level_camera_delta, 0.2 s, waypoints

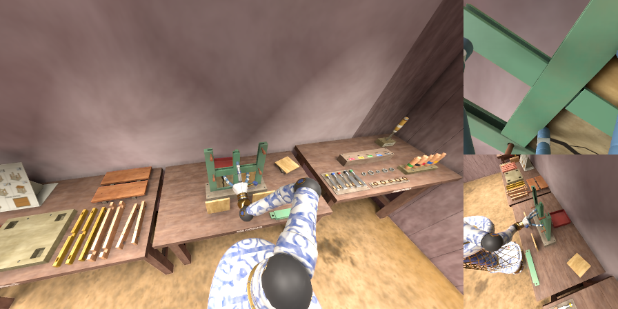R 30 706 610, -18 -19 97, -3 98 19, 142, tips 0 -82 146, 72 49 144, -73 48 145. Base. Head -10 43. Camera 942, 0 68 73, 100 0 0

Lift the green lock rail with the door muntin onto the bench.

R499482502502500500498t500500500i496492503m505492503 B500500500
